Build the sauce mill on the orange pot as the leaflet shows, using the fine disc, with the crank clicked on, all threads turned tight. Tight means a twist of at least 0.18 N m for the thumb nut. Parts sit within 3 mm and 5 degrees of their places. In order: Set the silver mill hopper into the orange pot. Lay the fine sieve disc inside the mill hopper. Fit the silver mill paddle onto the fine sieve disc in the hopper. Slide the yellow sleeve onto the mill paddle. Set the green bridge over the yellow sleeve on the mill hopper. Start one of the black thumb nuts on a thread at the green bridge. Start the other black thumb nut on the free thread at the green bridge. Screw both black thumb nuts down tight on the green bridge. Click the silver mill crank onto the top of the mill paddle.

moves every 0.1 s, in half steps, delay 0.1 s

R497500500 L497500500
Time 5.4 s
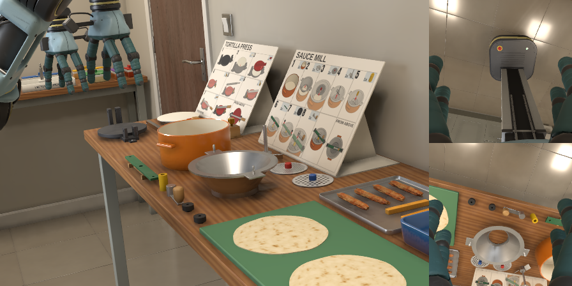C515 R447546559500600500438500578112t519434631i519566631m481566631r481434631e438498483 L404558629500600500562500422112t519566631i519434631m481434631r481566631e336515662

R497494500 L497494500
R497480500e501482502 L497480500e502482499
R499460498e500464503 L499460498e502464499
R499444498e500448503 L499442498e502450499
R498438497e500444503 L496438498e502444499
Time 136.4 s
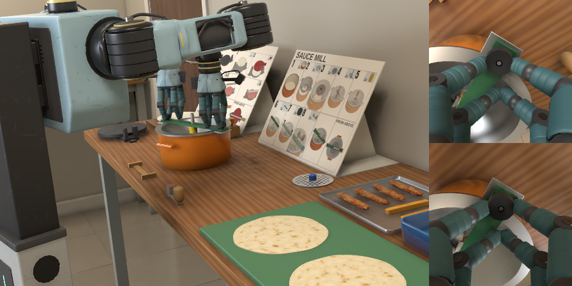C515 R493594649500600500475500403018t518484630i519518631m481505630r481496630e516528577 L463594687500600499525501597018t518515629i519481631m481495630r481504630e388521695

R504498502500530500500 L495496489503530500500
R506498505502542499500 L494496487500542500500
R507498507502546499500 L492496486500546500500
R507498507502548499500 L491496487500548500500
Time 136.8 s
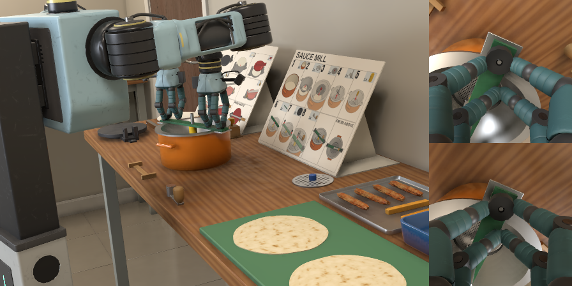C515 R493594650500600500461500408018t517484630i519518631m481505630r481496630e515528577 L462594685500600500539500592017t518515629i519482631m481495630r481504630e388521695

R509498506502546499500 L491496487500546500500
R508498504502534499500 L493496490501534502500
hold
R503498498500510500500 L497496495503510500500
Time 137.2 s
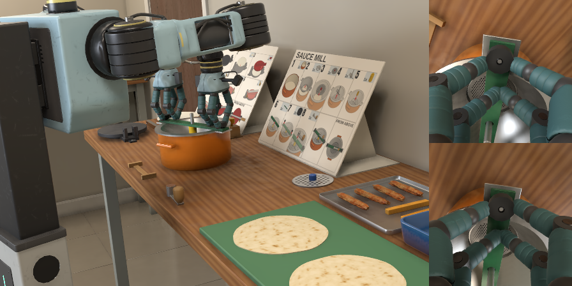C515 R494594652500600500441500419018t517484630i519518631m481505630r481496630e515528578 L461594684500600499559501581017t519515629i519482630m481495630r481504630e388521695

hold
hold
hold
R505496497 L497496495500508500500
L497496492500512500500
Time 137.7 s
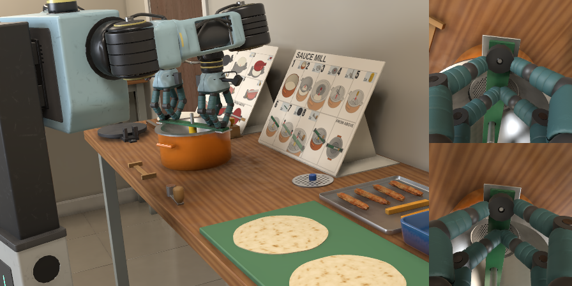C515 R494594652500600500440500420018t517484630i519518631m481505630r481496630e515528578 L461594684500600500560500580017t519515629i519482630m481495630r481504630e387521695

R508498497 L498498490500516500500
L498498490501518502500
hold
Rt502532481i499452461 L497496492
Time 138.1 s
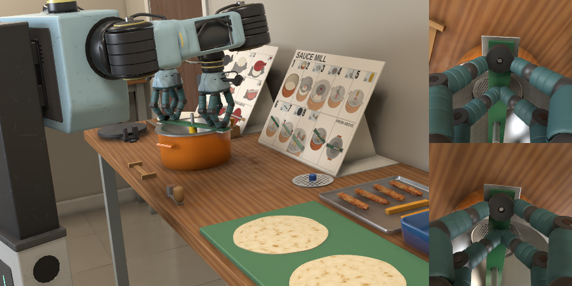C515 R495594652500600500440500420018t517484630i519518631m481505630r481496630e515528578 L461594683500600499565500576017t519515629i519483630m481495630r481504630e387522695

L498496494e504492499
hold
hold
hold
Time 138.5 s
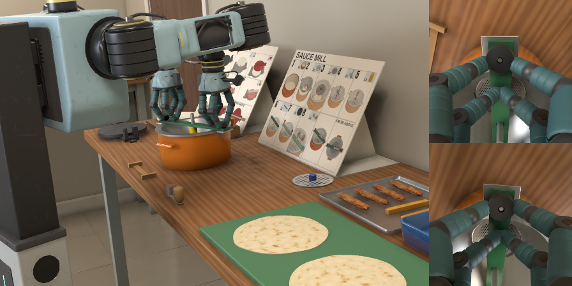C515 R495594652500600500440500420018t518484630i519518631m481505630r481496630e515528578 L461594682500600500568501574017t519515629i519483630m481495630r481504630e388521695

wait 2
R500496497t501525487i499460474m500466472r500535471 L500496497t500476488i500538475m500535471r500465471
Rt500509497i499484494m500486493r500514493 Lt500492497i500515494m500514493r500486493
Rt500499500i500501500m500501500r500499500 Lt500501500i500499500m500499500r500501500
R500498497502502499500t500497500i500503500m500503500r500497500 Lt500503500i500497500m500497500r500503500
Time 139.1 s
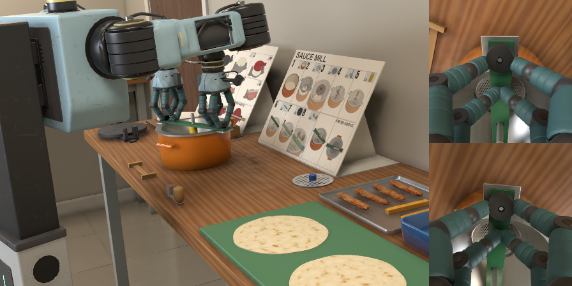C515 R495594652500600500440500420019t518483630i519519631m481505630r481495630e515528578 L461594682500600500568501574018t519516629i519482631m481495630r481505630e388521695

Rt500495500i500504500m500504500r500495500 L499496496502502499500t500504500i500496500m500496500r500505500
Rt501488500i500510499m500517500r500482500 Lt499511501i500491500m500483500r500518500
Rt501490500m500517500 Lt499511501m500483500
Rt501497501i500503500m500514500r500487500 L499500498t500505501i500497500m500486500r500513500
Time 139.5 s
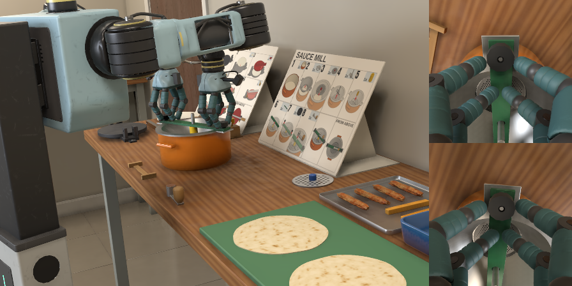C515 R495593652500600500439500421032t518477630i519524631m481512631r481488631e515528578 L461593682500600500568500573030t519523629i519477631m481488631r481512631e388521695

Rt500502501i500498500r500493500 Lt500498501r500507500
Rr500497500 Lt500497501r500503500
hold
Li500501500
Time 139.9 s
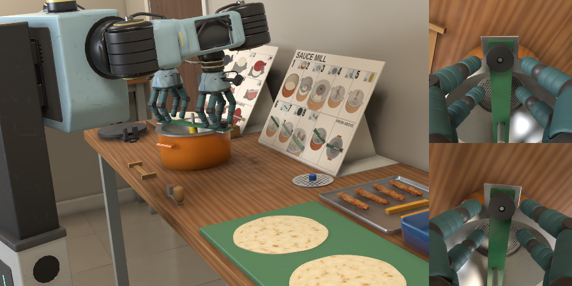C515 R495594652500600500439501421037t519474631i519527631m481526631r481474631e515528578 L461594682500600500568500573036t519526631i519473631m481474631r481526631e388521695

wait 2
R500488497 L500488497
R501474494 L499474496500502500500
R505450489 L499452491500510500500
R511436478 L498438480500522500500
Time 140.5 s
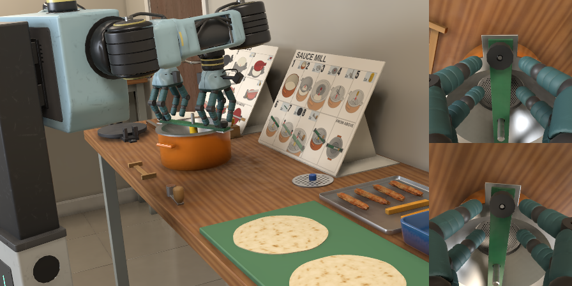C515 R495591652500600500439501421036t519474631i519526631m481526631r481474631e515527578 L461591682500600500569500572036t519526631i519474631m481474631r481526631e388520695

R531444451 L499450450500540500500
R552466421 L499474415500556500500
R569488397 L501498387500570500500
R579502386 L501514370500580500500e553490495
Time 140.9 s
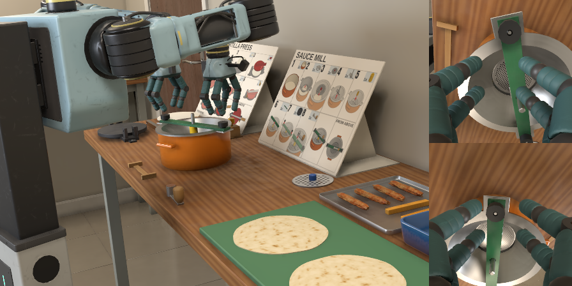C515 R500583644501600501439501421036t519474631i519526631m481526631r481474631e519523571 L461585674500600500583499555036t519526631i519474631m481474631r481526631e388518695

R582508381 L499520364498586501500
R581510379 L498524362498592501500
R581512379e527502378 L496524363498596501500
R580512377 L496526363498598501500
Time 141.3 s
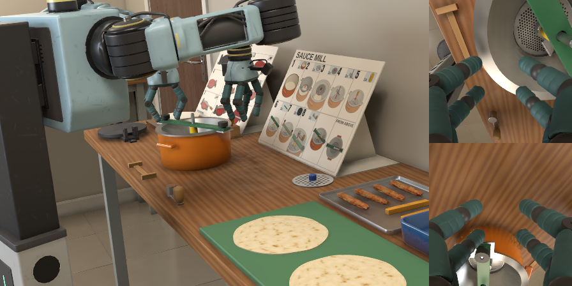C515 R514584625500600501439501421036t519474631i519526631m481526631r481474631e527523552 L461588652500600501600500509036t519526631i519474631m481474631r481526631e397516694

R581512379 L496526363497600500500
R581510379 L497526360497598500500e609504457
R581510379 L497526360497598500500
R578510381 L495524361499594498500
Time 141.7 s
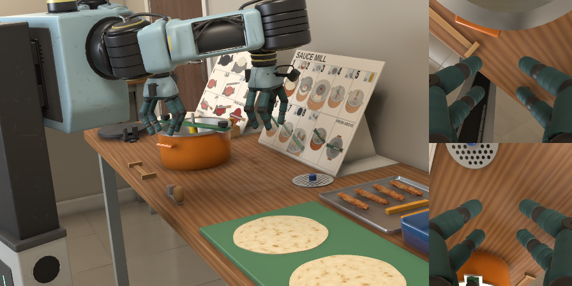C515 R527586606500600501439501421036t519474631i519526631m481526631r481474631e529524531 L461592630500600500589501455036t519526631i519474631m481474631r481526631e413517689

R572510390 L496524363497590500500
R564510403 L497526367497584500500
R549506427497500500500 L497536385497574500500
R533504450 L498544406499562498500
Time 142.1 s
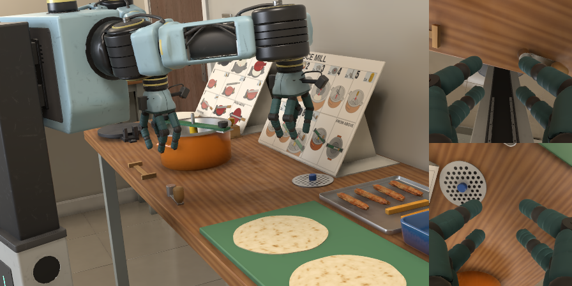C515 R539588588500600501439501421036t519474631i519526631m481526631r481474631e526526514 L461596608499600500557501418036t519526631i519474631m481474631r481526631e432519678

R516500474 L497546441499546498500
L495540469499530498500
R499498498 L496526488
hold
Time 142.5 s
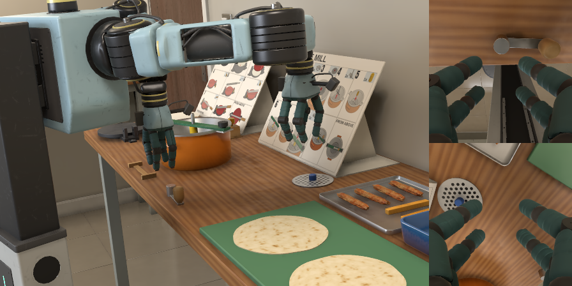C515 R543589583500600500439500421036t519474631i519526631m481526631r481474631e525527509 L461603599500600501534501406036t519526631i519474631m481474631r481526631e441523668

L497504500
hold
hold
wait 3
R495498503 L497500502
